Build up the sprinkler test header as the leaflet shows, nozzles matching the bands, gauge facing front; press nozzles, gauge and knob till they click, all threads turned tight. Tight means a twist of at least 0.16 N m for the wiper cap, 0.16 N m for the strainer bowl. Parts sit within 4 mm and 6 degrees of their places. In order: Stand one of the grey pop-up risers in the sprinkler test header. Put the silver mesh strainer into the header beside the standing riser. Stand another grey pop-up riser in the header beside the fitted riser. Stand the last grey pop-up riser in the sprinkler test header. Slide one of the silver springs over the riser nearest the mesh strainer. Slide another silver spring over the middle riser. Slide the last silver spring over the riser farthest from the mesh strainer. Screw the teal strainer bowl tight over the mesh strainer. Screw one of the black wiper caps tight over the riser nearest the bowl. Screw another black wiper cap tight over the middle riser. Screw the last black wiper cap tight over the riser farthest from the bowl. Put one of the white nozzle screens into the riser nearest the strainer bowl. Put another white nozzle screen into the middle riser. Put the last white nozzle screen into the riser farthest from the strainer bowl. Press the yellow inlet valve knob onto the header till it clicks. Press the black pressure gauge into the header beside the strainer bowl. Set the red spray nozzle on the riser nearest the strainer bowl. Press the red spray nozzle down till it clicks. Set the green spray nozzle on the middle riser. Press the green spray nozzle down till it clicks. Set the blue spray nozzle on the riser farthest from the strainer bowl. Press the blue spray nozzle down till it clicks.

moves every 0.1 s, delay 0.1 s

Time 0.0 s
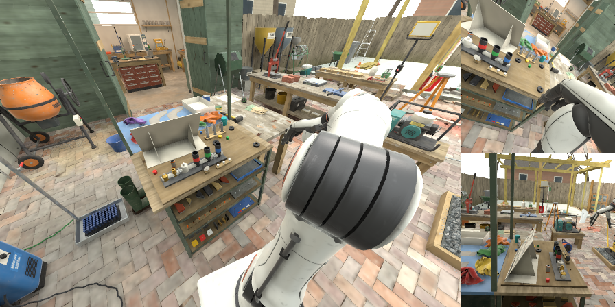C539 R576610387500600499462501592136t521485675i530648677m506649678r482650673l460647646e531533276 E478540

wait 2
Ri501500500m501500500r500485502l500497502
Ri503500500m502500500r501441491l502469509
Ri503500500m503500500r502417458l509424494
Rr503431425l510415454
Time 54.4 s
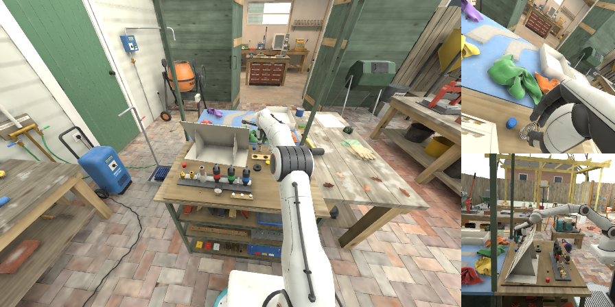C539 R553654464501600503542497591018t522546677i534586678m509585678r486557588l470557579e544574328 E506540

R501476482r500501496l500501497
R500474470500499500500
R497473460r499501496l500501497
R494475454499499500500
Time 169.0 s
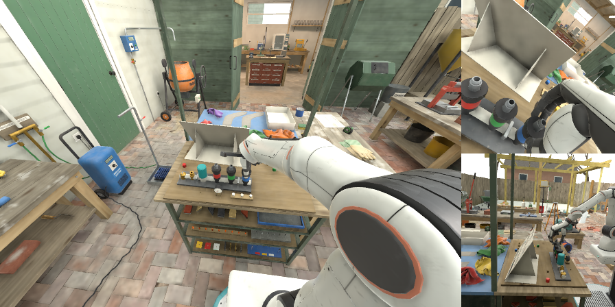C539 R522644388502600501519498598041t521533677i534596678m509596678r486561579l469559572e541533263 E506540

R501499499500519500500
R501499499499519499500
R500499500499519499500
R501499499500519500500
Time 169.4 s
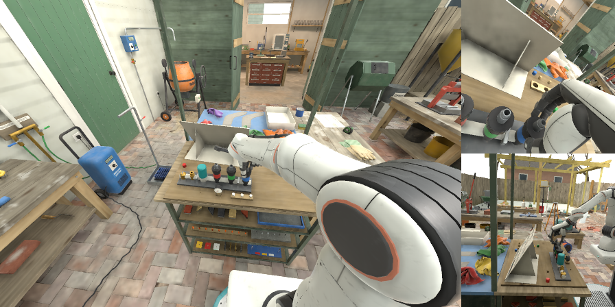C539 R522644388502600501545498589041t521533677i534596678m509596678r486561579l469559572e539534267 E506540

R501499499500519500500
R501499499499519500500
R500499499499519499500
R501499499499519499500
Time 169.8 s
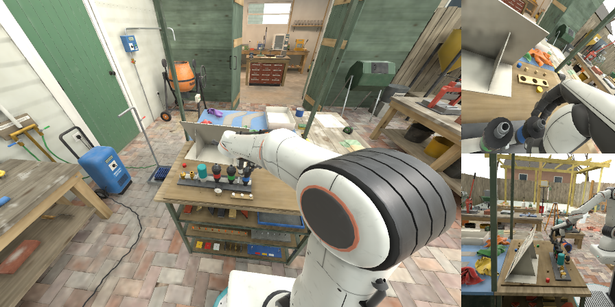C539 R522644388502600500569498572041t521533677i534596678m509596678r486561579l469559572e536535273 E506540

R501499499499519500500
R501499499499519500500
R501499499499519500500
R501499499500518500500t502516497i499492498m500493498
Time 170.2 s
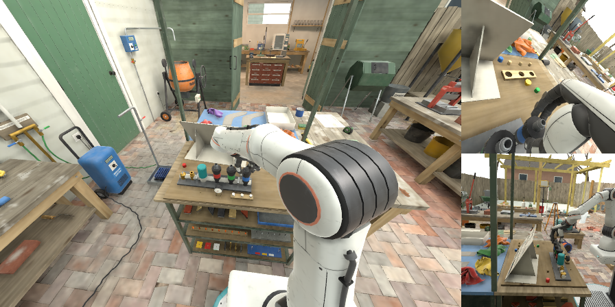C539 R522644388503600499587498549041t521533677i534596678m509596678r486561579l469559572e532538281 E506540

R501499499500519500500t502513497i499493498m500494498
R501499498499519500500t503514497m500493498
R501499498499519500500t504516497i498492498m500492498
R501499498499519500500t506518496i498491498m500491497
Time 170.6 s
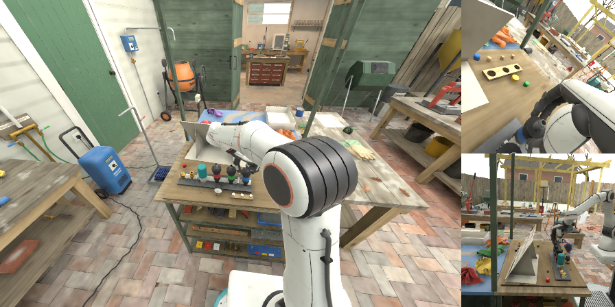C539 R522644388503600499597498522042t519533677i534595678m509597678r486561579l469559572e528541288 E506540

R501499498499518500500t506519496
R501499498500514500500
R501499498500510500500t507519496
R501499498499508500500
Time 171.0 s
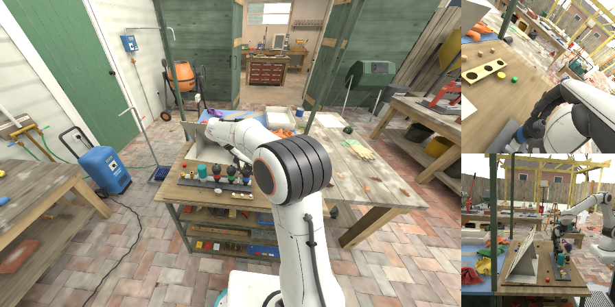C539 R522644388503600498600497498041t518534676i534595678m510597678r486561579l469559572e526545295 E506540

R501499499500498500500
hold
Rt510519496
hold
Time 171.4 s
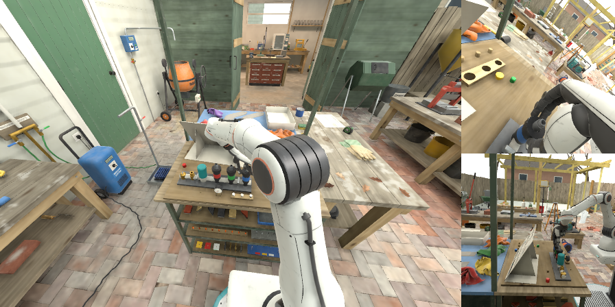C539 R522644388503600498600497497041t519533677i534596678m510596678r486561579l469559572e526545295 E506540

hold
R501498499t506513498i499493498m499493498
Rt502504500i500498500m500498500
Rt500499500i500501500m500501500
R501497499t500499500i500502500m500501500
R501490499t500498500i499502500m500502500
R501482499t500498500i500502500m500502500
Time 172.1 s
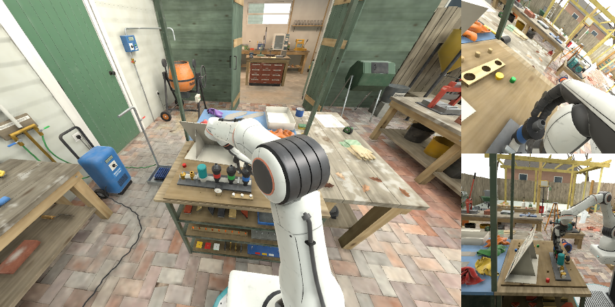C539 R522643388503600498600497497045t519531677i534598678m509598678r486561579l469559572e526545295 E506540

R501476498t501495500i500506500m500507500r500499502l500499502
R501475498t502495500i500507500m500507500r500498506l501497504
R501480499t502497500r500495507l501497508
R501487499r500498508l501499505
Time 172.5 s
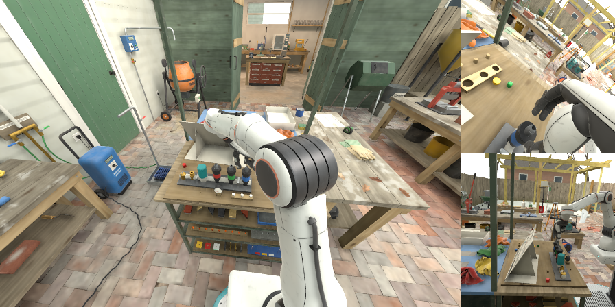C539 R522633388503600498600497496057t520526677i534604678m509605678r486559583l469557576e527544293 E506540

Ri500501500l501500503
Rr500501505l501500502
Rt501501500r500500503l500500502
R501499499r500500503l500500502
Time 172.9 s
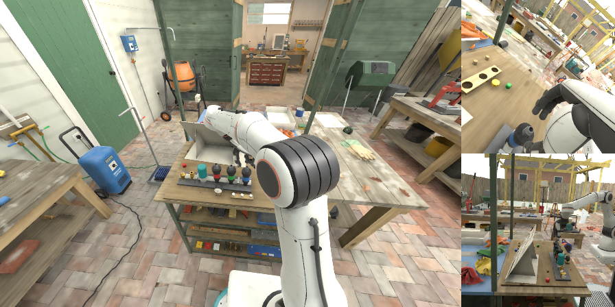C539 R522632388503600498600497496058t521526677i534606678m509606679r486558591l470556581e527544292 E506540

R501498499t500504500i500497500m499496500r500499502l501499503
R502493497500499500500t500509500i500491500m499490500l501499503
R502489493500497500500t500513500i500488500m500487500
R503494485501494500500t500512500i500487500m500487499
